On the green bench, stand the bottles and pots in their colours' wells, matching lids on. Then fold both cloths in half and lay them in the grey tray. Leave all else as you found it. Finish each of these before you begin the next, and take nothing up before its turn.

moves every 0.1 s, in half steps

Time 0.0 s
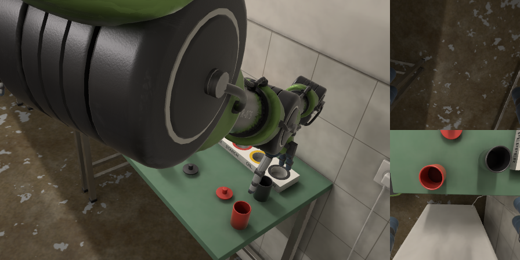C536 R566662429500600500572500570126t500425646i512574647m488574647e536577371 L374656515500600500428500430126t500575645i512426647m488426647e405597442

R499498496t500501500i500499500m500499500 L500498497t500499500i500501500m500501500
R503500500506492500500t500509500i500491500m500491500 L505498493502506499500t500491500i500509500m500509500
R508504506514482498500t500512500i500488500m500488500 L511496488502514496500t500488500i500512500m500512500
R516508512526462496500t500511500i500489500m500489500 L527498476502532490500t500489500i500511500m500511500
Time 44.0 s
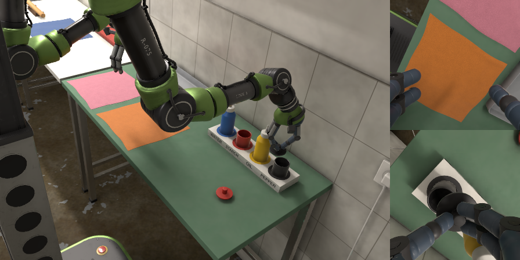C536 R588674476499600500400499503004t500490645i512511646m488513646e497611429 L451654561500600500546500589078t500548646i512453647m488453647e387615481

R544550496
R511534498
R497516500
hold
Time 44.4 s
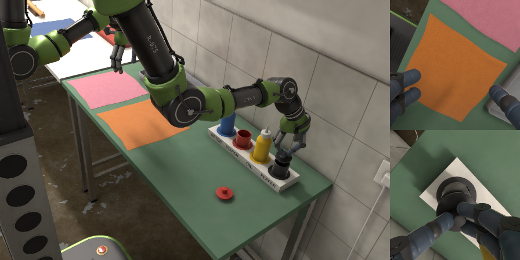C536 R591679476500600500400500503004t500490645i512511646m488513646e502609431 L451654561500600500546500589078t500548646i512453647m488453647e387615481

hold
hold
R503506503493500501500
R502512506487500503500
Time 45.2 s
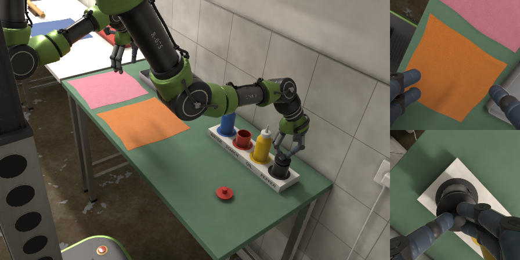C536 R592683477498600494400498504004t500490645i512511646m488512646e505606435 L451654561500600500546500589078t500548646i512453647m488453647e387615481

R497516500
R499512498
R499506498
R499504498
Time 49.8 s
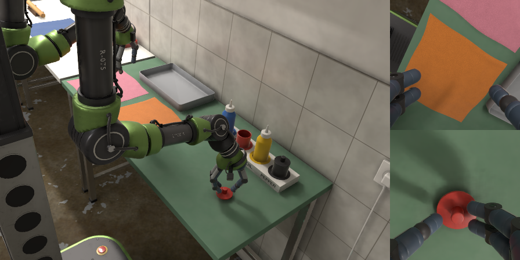C536 R544701454500600500400500504026t500478646i512521647m488521646e462617405 L451654561500600500546500589078t500548646i512453647m488453647e387615482

Rt500505500i500495500
Rt500505500i500495500m500495500
Rt500505500i500495500m500495500
Rt500505500i500495500
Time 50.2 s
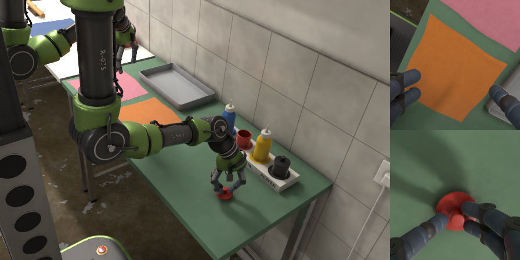C536 R544701454500600500400500504015t500484646i512515647m488516646e462617405 L451654561500600500546500589078t500548646i512453647m488453647e387615482

Rt500505500i500495500m500495500
Rt500505500i500495500m500495500
Rt500505500i500495500m500495500
Rt500501500i500499500m500499500
Rt500506497i500495498m500497498
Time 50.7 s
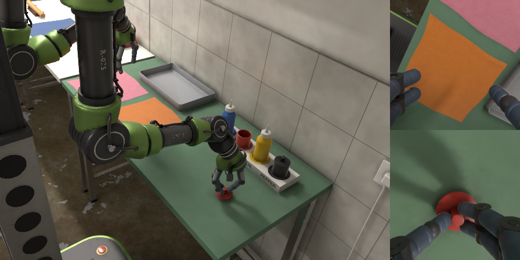C536 R544701454500600500400500504007t500488646i512512647m488512647e462617405 L451654561500600500546500589078t500548646i512453647m488453647e387615482

Rt500510495i500492496m500493497
Rt500513493i500490495m500490496
Rt500512494
R497494500i500489496m500490496
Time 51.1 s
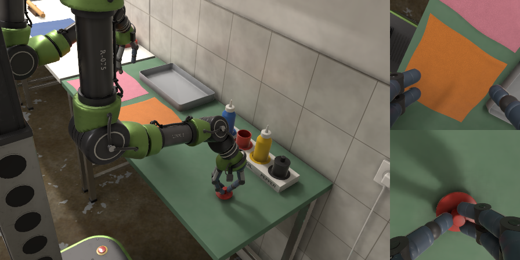C536 R544702454500600500400500504005t500490644i512511646m488512646e462617405 L451654561500600500546500589078t500548646i512453647m488453647e387615482

R485476508
R474456522t500511496
R471436560
R477424598
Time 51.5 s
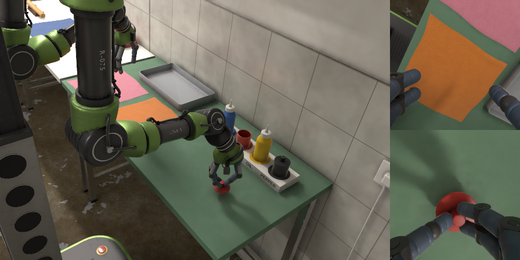C536 R541696458500600500400500504005t500490645i512511647m488511646e461617403 L451654561500600500546500589078t500548646i512453647m488453647e387615482

R495422627
R511426640
R528434641
R539438641
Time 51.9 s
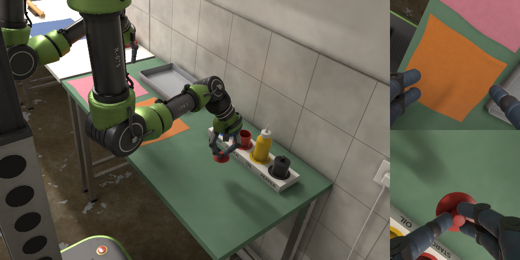C536 R542683481500600500400500504004t500490645i512511647m488511646e471617414 L451654561500600500546500589078t500548646i512453647m488453647e387615482

R552446638
R562456634
R579476620
R588498601
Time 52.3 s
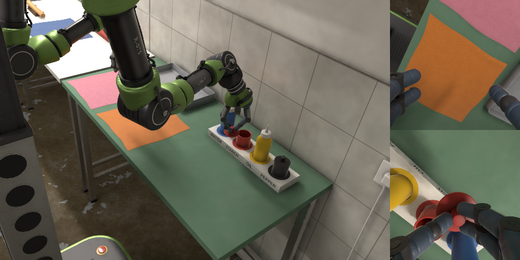C536 R550676502500600500400500504004t500490645i512511647m488511646e485613434 L451654561500600500546500589078t500548646i512453647m488453647e387615481

R579518563
R556528528
R530522503
R510510496502498499500
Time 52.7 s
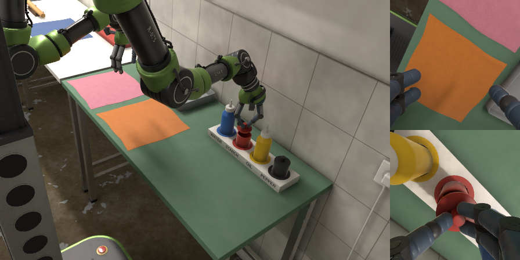C536 R563680513499600499400499504004t500490645i512511647m488511646e495606445 L451654561500600500546500589078t500548646i512453647m488453647e387615481

hold
hold
hold
R500504503493500498500
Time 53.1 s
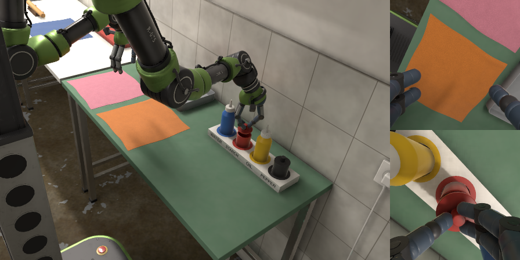C536 R564680512500600500400500504004t500490645i512511647m488511646e495606445 L451654561500600500546500589078t500548646i512453647m488453647e387615481

R501510504486500499500
R500512506486500499500
R498514501
R499516498
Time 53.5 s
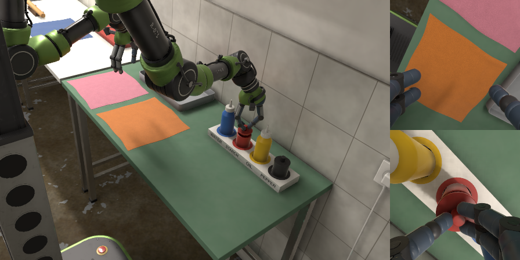C536 R564682513500600493400500504004t500490645i512511647m488511646e497604450 L451654561500600500546500589078t500548646i512453647m488453647e387615481

R500520497
R500518497
R499514498
hold
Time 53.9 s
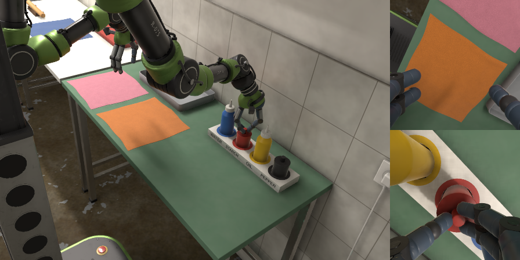C536 R564685513500600493400501504004t500490645i512511647m488511646e498603451 L451654561500600500546500589078t500548646i512453647m488453647e387615481

hold
hold
R499498498
hold
hold
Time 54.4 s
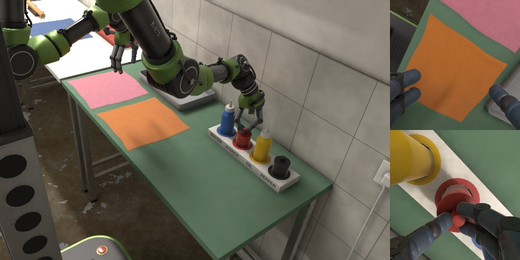C536 R564685513500600493400500504004t500490645i512511647m488511646e498603451 L451654561500600500546500589078t500548646i512453647m488453647e387615481

hold
Rt500507497i500493497m500495498
Rt500501500i500499500m500499500
Rt500499500i500501500m500501500
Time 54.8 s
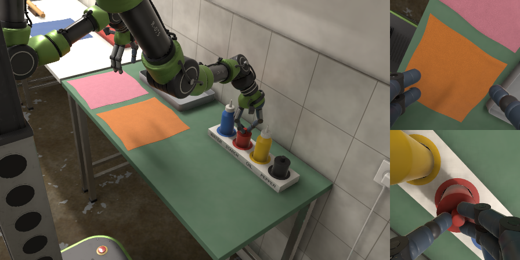C536 R564685513500600493400500504006t500489646i512511647m488512646e498603451 L451654561500600500546500589078t500548646i512453647m488453647e387615481

Rt500498500i500503500m500503500
Rt500497500i500504500m500504500
Rt500493500i500507500m500507500
Rt500485500i500516499m500517500
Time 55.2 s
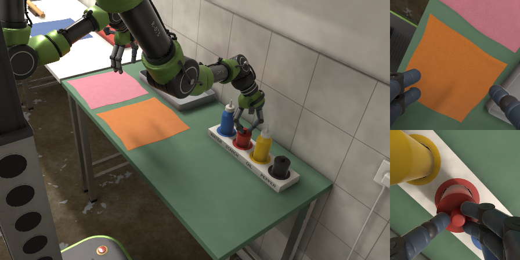C536 R564685513500600493400500504016t500484646i512517647m488517646e498603451 L451654561500600500546500589078t500548646i512453647m488453647e387615481

Rt500478500i500521499m500522500
Rt500474500i500524500m500525501
Rt500478500i500521500m500521500
Ri500514500m500513500
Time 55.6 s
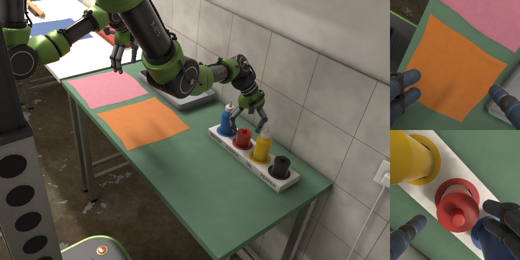C536 R564685513500600493400500504069t500456646i512542647m488543647e498603451 L451654561500600500546500589078t500548646i512453647m488453647e387615481

hold
hold
hold
R499492496 L502500496
R491474489500498500500 L505504490500502500500
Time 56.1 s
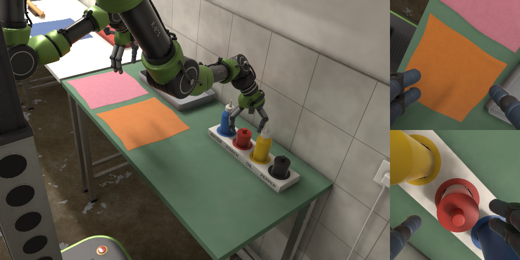C536 R564684513500600493400500504077t500452646i512546646m488546647e498603451 L451654561500600500546500589078t500548646i512453647m488453647e387615481

R478460474501492502500 L516516476500506500500
R450464449501480502500 L536538447500514500500
R426480424503470503500 L556556419500520500500
R408498408504462502500 L569570400500524500500
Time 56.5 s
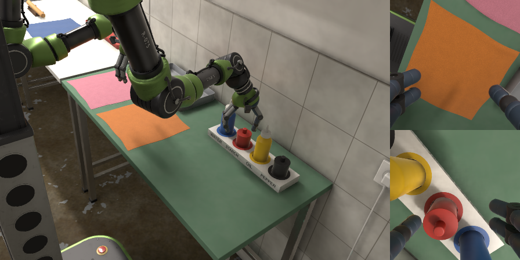C536 R555679505500600494400499492077t500452646i512546646m488547647e490610439 L458661552499600500553500585078t500548646i512453647m488453647e383614482

R403510402504460502500 L575572394500526500500
R402520400504460502500 L575576394500526500500
R401528403504460502500 L576576396499526498500
R403532404505460503500 L576578396499526498500
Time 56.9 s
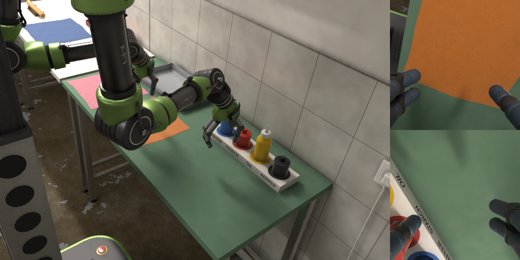C536 R538683488501600497405500468077t500452646i512546646m488547647e474617417 L471674534499600500566500575078t500548646i512453647m488453647e379614488

R403534404504460502500 L578576395499526498500
R406534405504460502500 L576574396499526498500
R412532412504464502500 L569566405499524498500
R432526432503472503500 L553550427499518498500
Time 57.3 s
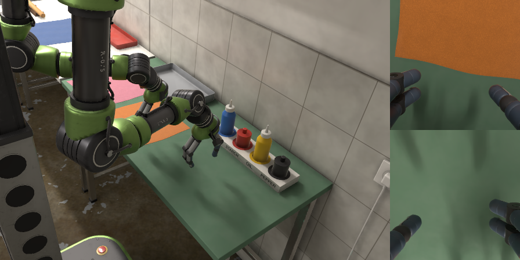C536 R523689472500600499415500447077t500452646i512546646m488547647e459616397 L484687517499600500576500565078t500548646i512453647m488453647e385616495

R453516456501482502500 L534534451499512498500
R476508479
R491502492500496500500 L506506492
hold
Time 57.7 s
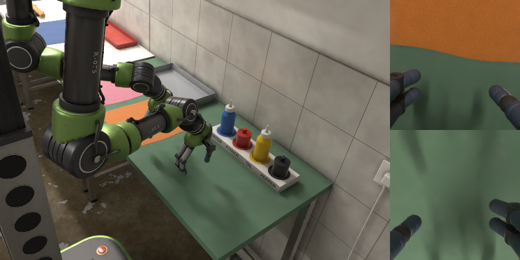C536 R519690468500600499419500442077t500452646i512546646m488547647e454614391 L487690512499600500579500562078t500548646i512453647m488453647e389617497

hold
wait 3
L497500500
R497500500 L498500501
hold
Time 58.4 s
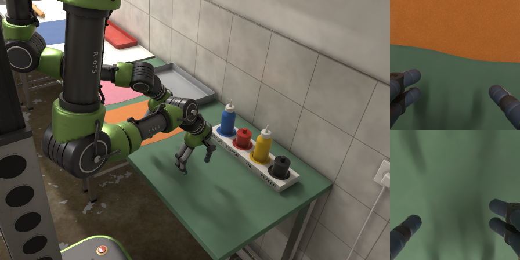C536 R519690468500600499419499442077t500452646i512546646m488547647e454614391 L487690513500600500579500562078t500548646i512453647m488453647e389617497

hold
hold
hold
B500505500
B501514500
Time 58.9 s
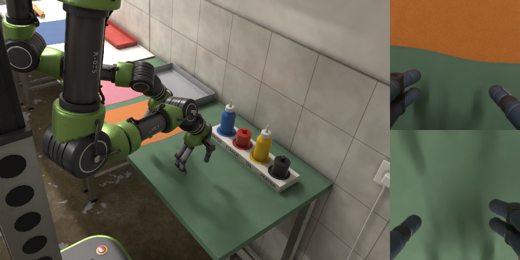C536 R518690469499600500419499442077t500452646i512546646m488547647e454614391 L487690513499600500579500562078t500548646i512453647m488453647e389617497

B503527499
B504538499
B504549499
B505556500
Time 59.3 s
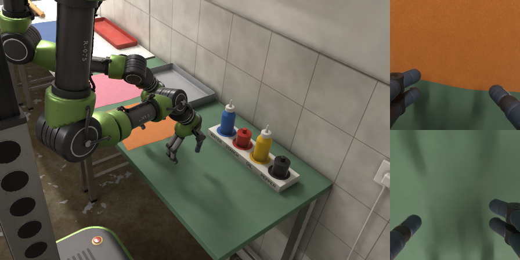C536 R509690483499600500419499442077t500452646i512546646m488547647e447614403 L478690527499600500579500562078t500548646i512453647m488453647e381617509

B506562499
B506565499
B505565499
B505563499
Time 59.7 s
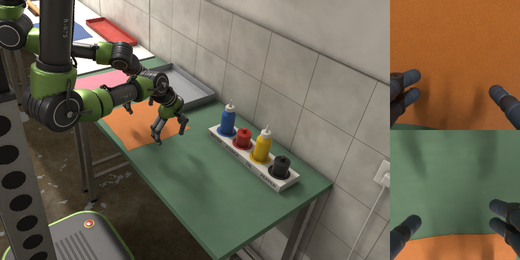C536 R495690506500600499418499442077t500452646i512546646m488547647e432614426 L464690550500600500579500562078t500548646i512453647m488453647e367617532

B505559499
B505552499
B504543499
B503533499
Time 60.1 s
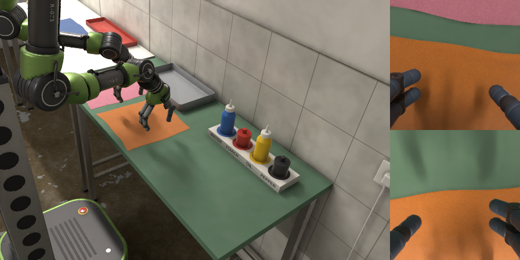C536 R483690523500600499418499443077t500452646i512546646m488547647e420614444 L452690568500600499579500561078t500548646i512453647m488453647e356617550

B502521500
B501509500
hold
hold
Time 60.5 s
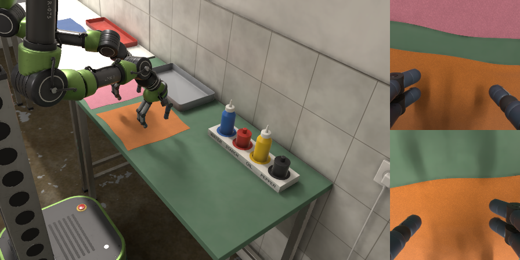C536 R482690526500600499418499443077t500452646i512546646m488547647e417614449 L451690570500600500579500561078t500548646i512453647m488453647e353617555

hold
hold
hold
R497524500 L497526497
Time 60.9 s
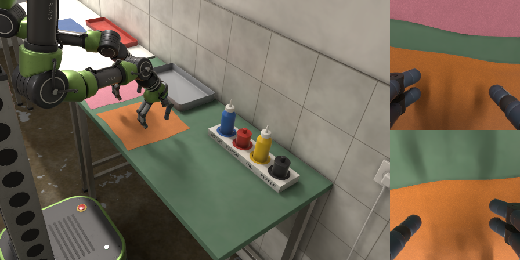C536 R482690526500600499418499443077t500452646i512546646m488547647e417614449 L451690570500600500579500561078t500548646i512453647m488453647e353617555

R500552494 L501552492
R502572490 L501572489
R503570492 L502570490
R502556496 L500556494
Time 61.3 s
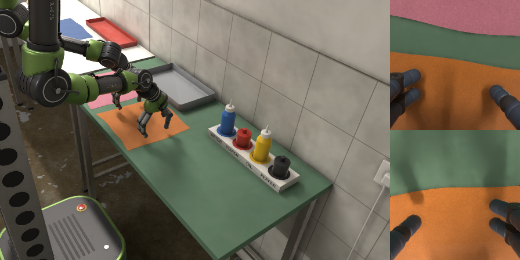C536 R482700525499600499418499443077t500452646i512546646m488547647e418615451 L451700569499600500579501561078t500548646i512453647m488453647e356617556

R499538498 L499540496
R497520500 L497522500
hold
hold
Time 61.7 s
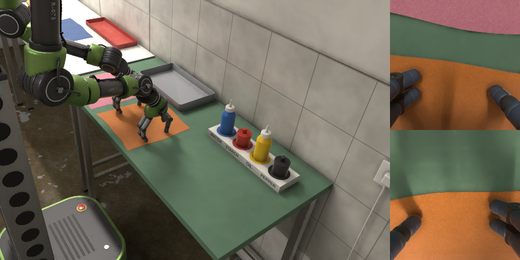C536 R482705525500600499418499443077t500452646i512546646m488547647e419615452 L451705569500600500579500561078t500548646i512453647m488453647e358617556

hold
Ri500501500
R500502500
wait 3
Rt500504500i500495500m500495500 Lt500496500i500505500m500505500
R499502498500500500500 L497500500
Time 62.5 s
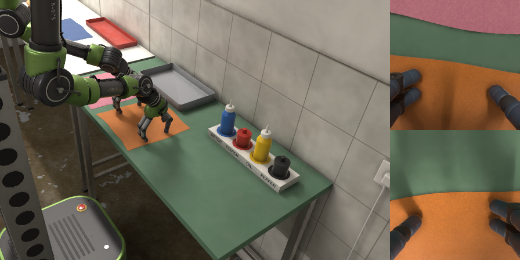C536 R482706525499600499418499443076t500453646i512546646m488546647e420615453 L451705569500600500579500561077t500547646i512453647m488454647e358617556

Rt500504500
Rt500505500i500495500m500495500 Lt500495500i500505500m500505500
Ri500495500m500495500 Lt500495500i500505500m500505500
Rt500505500i500495500m500495500 Lt500495500i500505500m500505500
